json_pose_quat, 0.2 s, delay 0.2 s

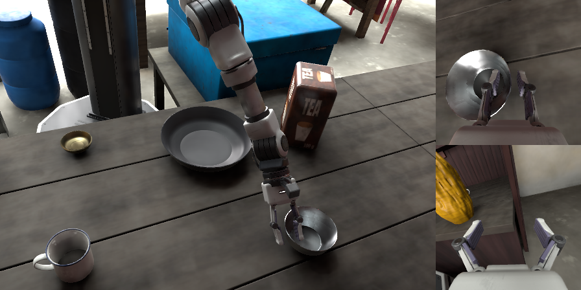R 592 -339 63, 69 72 -7, 69 -69 -21, 96. L 473 816 43, 55 46 -70, 50 -85 -16, 35. Camera 988 733 755, -71 -16 -68, -30 95 9
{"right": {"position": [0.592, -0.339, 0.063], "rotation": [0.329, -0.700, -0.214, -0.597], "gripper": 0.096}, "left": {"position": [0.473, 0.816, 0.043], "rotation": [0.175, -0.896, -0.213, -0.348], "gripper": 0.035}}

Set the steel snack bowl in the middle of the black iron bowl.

{"right": {"position": [0.592, -0.339, 0.062]}, "left": {"gripper": 0.000}}
